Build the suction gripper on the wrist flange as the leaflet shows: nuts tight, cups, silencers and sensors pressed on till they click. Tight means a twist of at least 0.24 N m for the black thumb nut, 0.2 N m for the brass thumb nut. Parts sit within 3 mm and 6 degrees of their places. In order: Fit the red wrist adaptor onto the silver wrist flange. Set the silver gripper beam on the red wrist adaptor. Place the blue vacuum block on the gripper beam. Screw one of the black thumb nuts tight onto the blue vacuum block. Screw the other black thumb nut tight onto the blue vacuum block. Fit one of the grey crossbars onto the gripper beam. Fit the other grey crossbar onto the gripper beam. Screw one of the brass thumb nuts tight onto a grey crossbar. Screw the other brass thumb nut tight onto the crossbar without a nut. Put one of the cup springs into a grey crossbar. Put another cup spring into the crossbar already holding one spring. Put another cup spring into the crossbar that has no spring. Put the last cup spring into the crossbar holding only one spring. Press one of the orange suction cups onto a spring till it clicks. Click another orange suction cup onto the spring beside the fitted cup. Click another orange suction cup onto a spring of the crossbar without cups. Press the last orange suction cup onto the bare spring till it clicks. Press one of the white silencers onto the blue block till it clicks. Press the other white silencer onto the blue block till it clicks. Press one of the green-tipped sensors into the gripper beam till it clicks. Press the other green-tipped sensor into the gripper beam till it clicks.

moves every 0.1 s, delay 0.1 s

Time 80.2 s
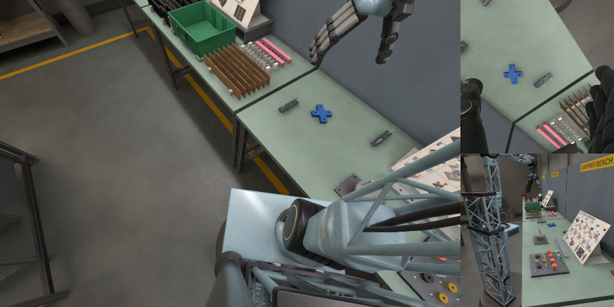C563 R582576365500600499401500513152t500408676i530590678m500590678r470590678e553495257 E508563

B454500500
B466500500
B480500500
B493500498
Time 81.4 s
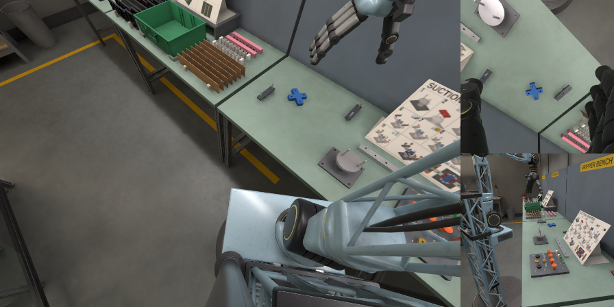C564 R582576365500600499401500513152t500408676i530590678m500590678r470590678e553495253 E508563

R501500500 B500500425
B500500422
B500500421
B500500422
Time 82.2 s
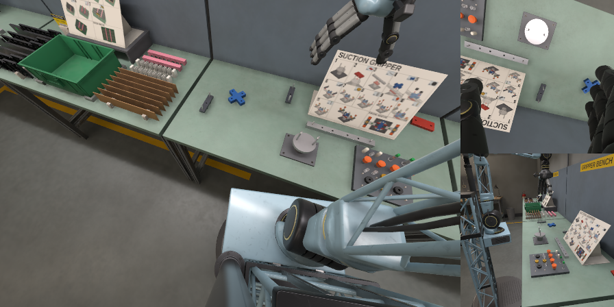C564 R582576365500600499401500513152t500408676i530590678m500590678r470590678e553495254 E508563

B500500447
B500500456
B500500465
R499500500 B500500476
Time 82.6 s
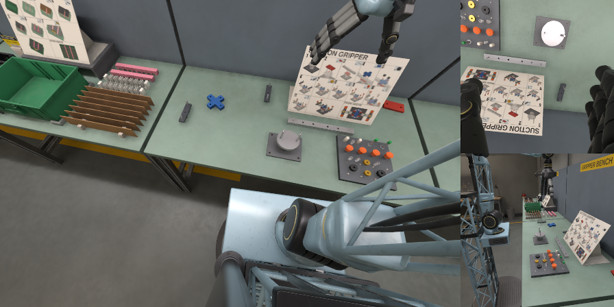C564 R582576365500600499401500513152t500408676i530590678m500590678r470590678e553495254 E508563

B500500487
R498500500
hold
hold
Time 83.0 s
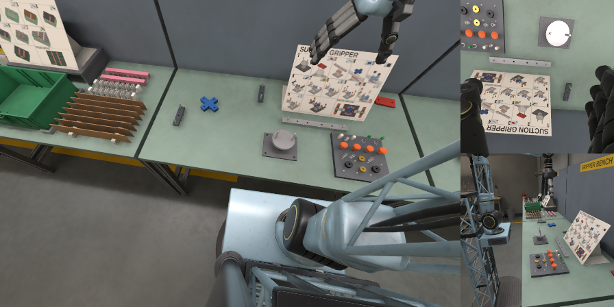C564 R582576365500600499401500513152t500408676i530590678m500590678r470590678e553495254 E508563

hold
E491497
E468488
E437477
E414469
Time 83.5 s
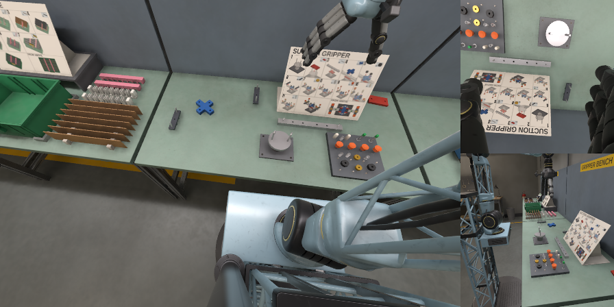C562 R573577369500600499400500507152t500408676i530590678m500590678r470590678e551496256 E504562

E411468
E432475
hold
hold
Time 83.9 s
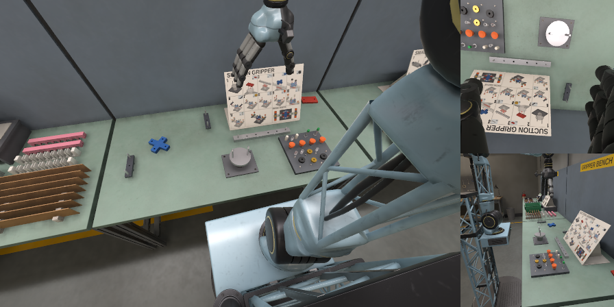C555 R523579384500600499404500474152t500408676i530590678m500590678r470590678e540498270 E485555

hold
R501500500
hold
hold
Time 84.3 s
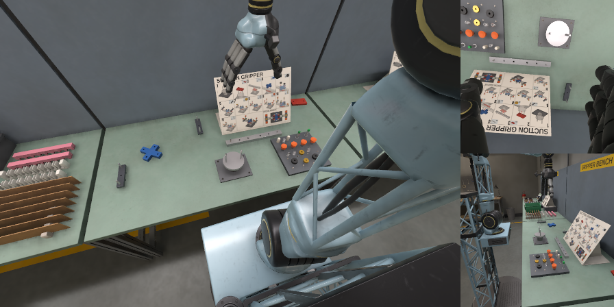C554 R518580384500600499404500470152t500408676i530590678m500590678r470590678e538498271 E483554

hold
Ri500503499r500503499
Ri500513494r500513494
Ri500520490r500520490
Ri500527483r500527483
Ri500521485r500521485
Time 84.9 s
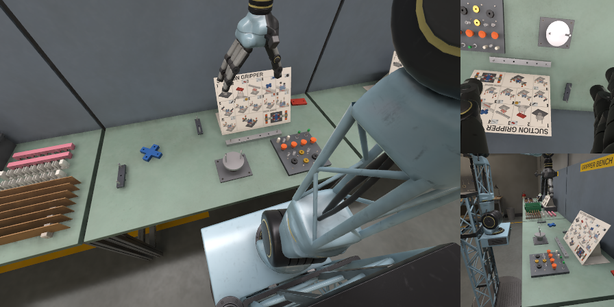C554 R518579384500600499404500470152t500408676i530606671m500590678r470606671e538498271 E483554

Ri500514489r500514489
Ri500507494r500507494
hold
hold
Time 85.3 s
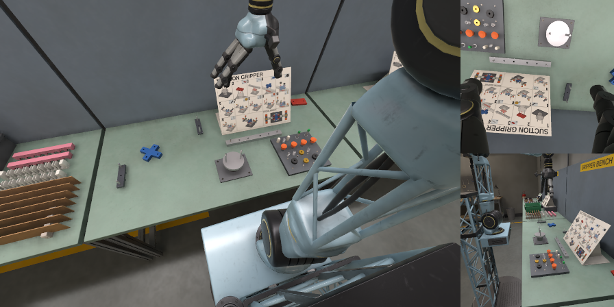C554 R518579384500600499404500470152t500407676i530624658m500590678r470624658e538498271 E483554

R508503505500506500500t500504500m500496500
R521509512499516500500t500507500m500493500
R534515519498525500500t500510500m500491500
R542518523497530500500t500510500m500490500
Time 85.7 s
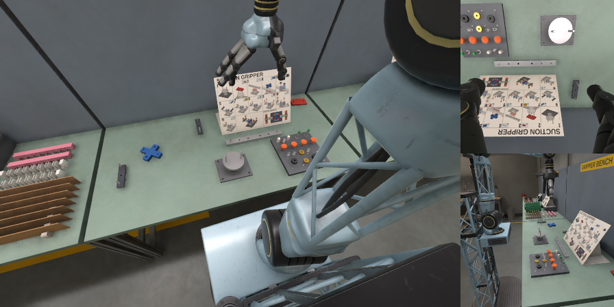C554 R524582387500600498401500485148t500413676i530624657m500584679r470624657e538498273 E483554

R546519524497533500500t500509499m500490499
R547520525498533500500t500508499m500490499
R547520525498533500500t500507500m500491500
R546519525498533500500t500506500m500496500
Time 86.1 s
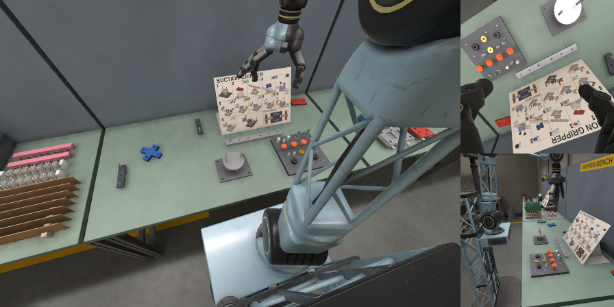C554 R542590397498600494405500532124t500424676i530624657m500571678r470624657e539499286 E483554

R546520526498534501500t500505500
R546520527499534501500t500502501i500498502m500488501r500498502
R545520528499534501500t500497500i500501500m500498500r500501500
R542520530500534501500t500500499
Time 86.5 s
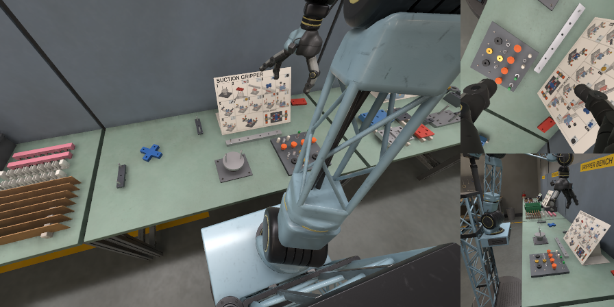C554 R561598408493600493432500573112t500428677i530624658m500563679r470624657e543502301 E483554

R540521533500535502500t500501500m500501500
R538521535500535502500t500504500m500502500
R536521538500535502500
R534521540501535502500
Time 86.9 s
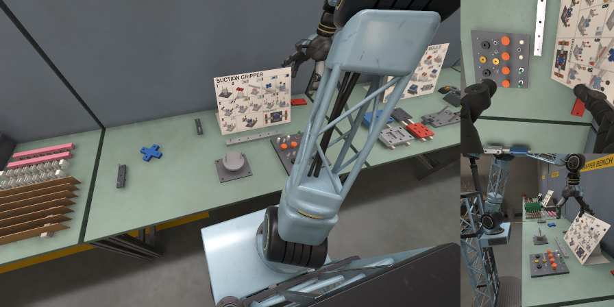C554 R578607422487599496477500597113t500429676i530624658m500565678r470624658e548508317 E483554

R531520541501535502500
R528520542502534502500
R525520545502534502500
R524520546502534502500
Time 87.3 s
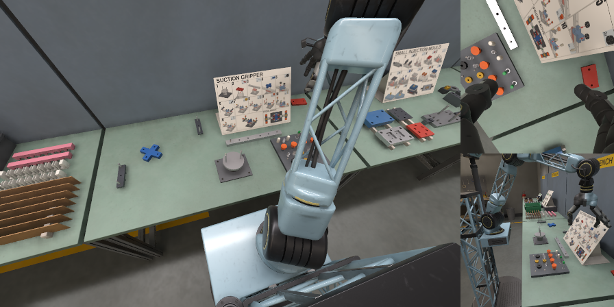C554 R591616440484599504527501596112t500430676i530624658m500566678r470624658e553516334 E483554

R521520548503534501500
R519520548503534501500
R518519549504534501500
R518520549504533501500
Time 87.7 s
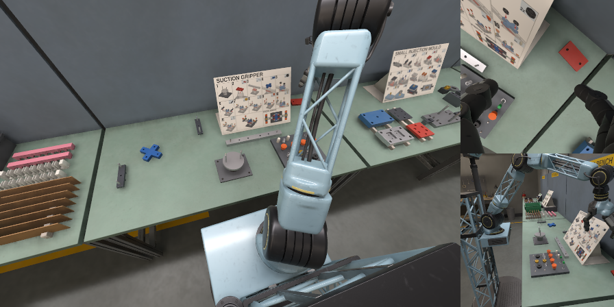C554 R600624459486598513570501571112t500430676i530624658m500566678r470624658e556528350 E483554

R517520546504534500500
R515521543504534500500
R512524537504530500500
R510529531503524500500
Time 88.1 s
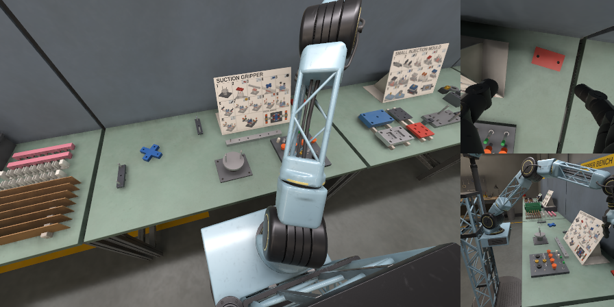C554 R608633478493597521596500530112t500430676i530624658m500566678r470624658e557540363 E483554

R507534523503515499500
R505539517
R502543510
R500545505
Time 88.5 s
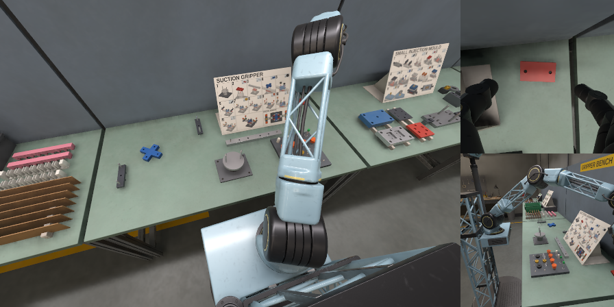C554 R611648487498597524599499511112t500430676i530624658m500566678r470624658e557551372 E483554

R499546502
R499545500
R500542500
R499535500
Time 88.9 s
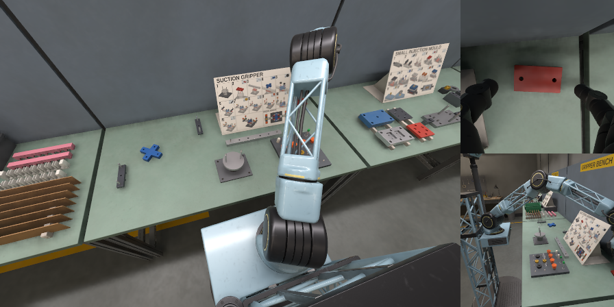C554 R611667488498597524599499512112t500430676i530624658m500566678r470624658e558559376 E483554

R500523499
R500510500
R500501500
hold
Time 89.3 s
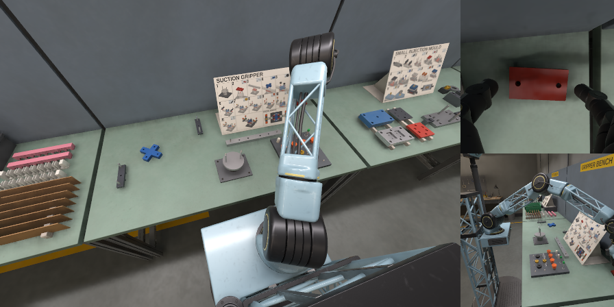C554 R611675488498597525599499512112t500430676i530624658m500566678r470624658e559562378 E483554

hold
R501504500
R503509500501500500500
R503514500
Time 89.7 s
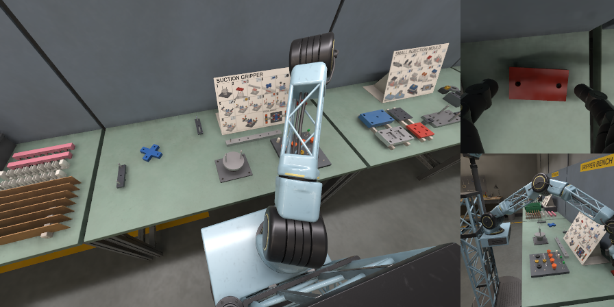C554 R612676488498597525599499512112t500430676i530624658m500566678r470624658e559563379 E483554

R501514500501500500500
R499512500
R499510500i500501499r500501499
R500507500t500503500m500497500
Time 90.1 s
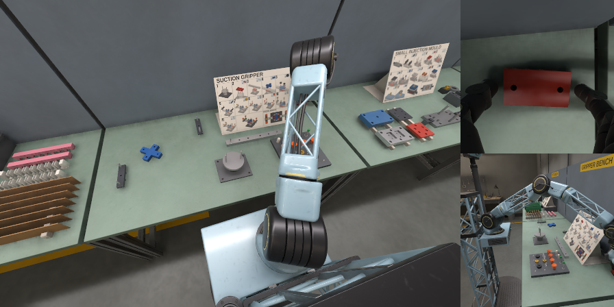C554 R612681488498596526599499512112t500430676i530624658m500566678r470624658e560565379 E483554

Rt500505500m500496500
Rm500496500
Rt500506500m500495500
hold
Rm500494500
hold
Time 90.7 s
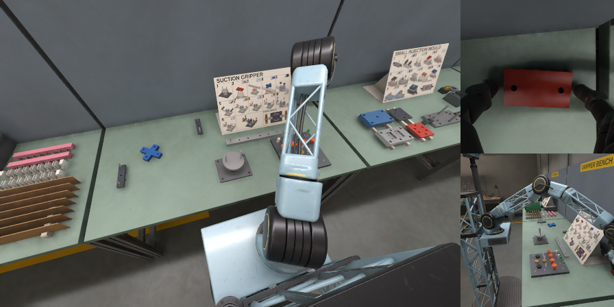C554 R612682488497596526599499512109t500431675i530623659m500564678r470623658e561565380 E483554

Rm500494500
Rt500506501m500494501
Rm500493501
hold
Rt500507500
hold
Rm500494500
Rt500506500
hold
Rt500506501m500499501
Rt500506501
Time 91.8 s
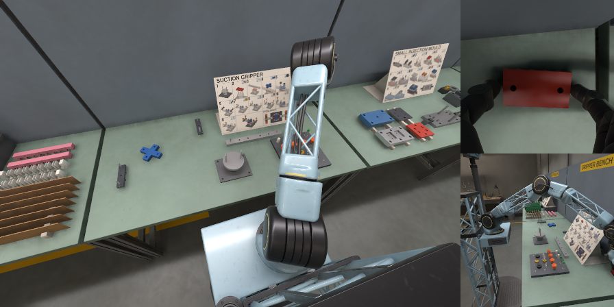C554 R612682488498596526599499512101t500435675i530623659m500559677r470623658e561565380 E483554

hold
Rt500506500
Rm500499500
hold
Rt500506501
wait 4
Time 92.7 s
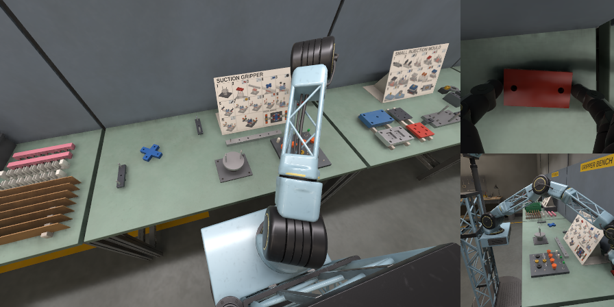C554 R612682488497596526599499512100t500437676i530623659m500560678r470623659e561565380 E483554

hold
Ri500501499m500492501r500501499
Rt500513500i500498502m500480499r500498502
Rt500521499i500494505m500468497r500494505
Rt500523499i500491507m500469497r500491507
R501495499t500525498i500491507m500468496r500491507
R500479499i500494504r500494504
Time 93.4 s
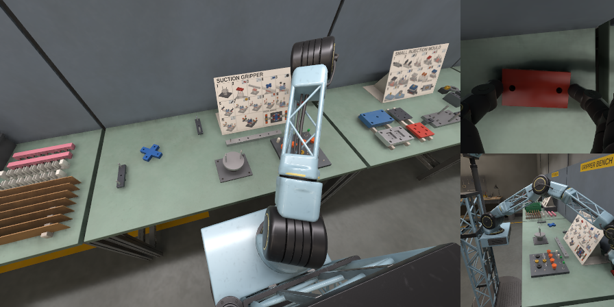C554 R612682488497596526599499512093t500439676i530613667m500556678r470613667e561565380 E483554

R500459500i500497502r500497502e491483492
R499445500
R499442500
R501442499
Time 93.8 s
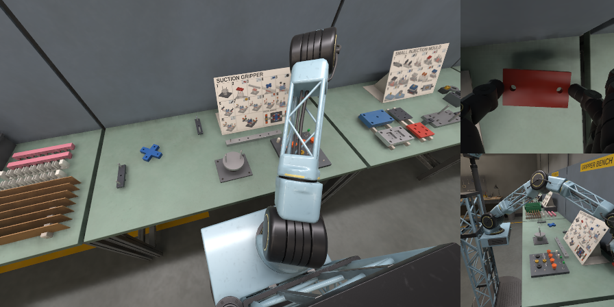C554 R612665488498596526599499512093t500440675i530606672m500556678r470606672e558559376 E483554

R501444492500498500500
R501448481500495500500
R501460467500488500500
R502474454499480500500
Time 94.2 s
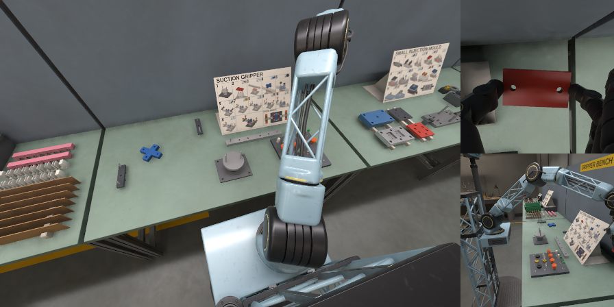C554 R612643482497596527599498517093t500440675i530606672m500556678r470606672e557548369 E483554

R500488447499476501500
R495496445499477501500
R489499447499478500500
R482500451499478500500
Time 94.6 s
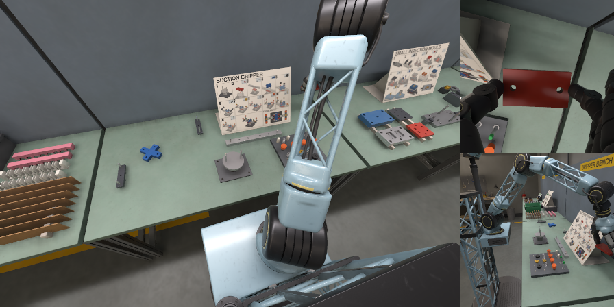C554 R611638461489596525588498547093t500440675i530606672m500556678r470606672e560533354 E483554

R476500458499474501500
R472501464499469501500
R467501467499466500500
R461501466499466500500
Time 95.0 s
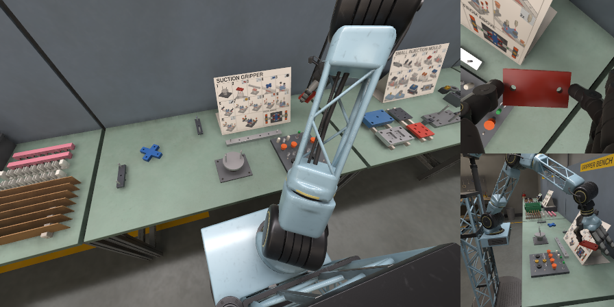C554 R601638444481596519563497578093t500440675i530606672m500556678r470606672e561523342 E483554

R457500464498467500500
R457500464498468500500
R456500465499469501500
R456500465499468501500
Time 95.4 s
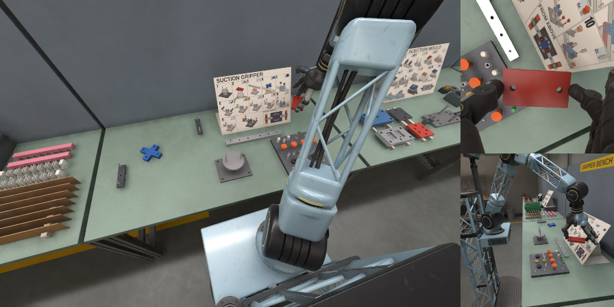C554 R583639429476597508520497598093t500440675i530606672m500556678r470606672e558516333 E483554

R456500464499468500500
R455501465499468500500
R455500464499468500500
R455500465499468500500
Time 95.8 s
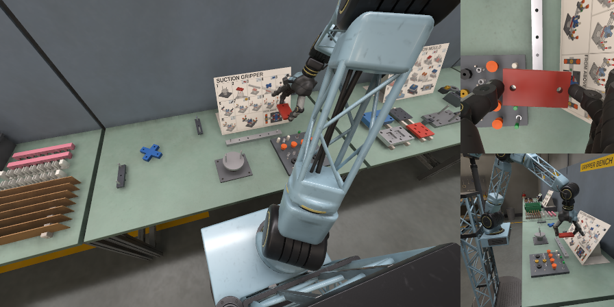C554 R565639414475597496475497597093t500440675i530606672m500556678r470606672e554511324 E483554

R455500465499468500500
R455500464499468500500
R456500464499468500500
R455500464499469500500
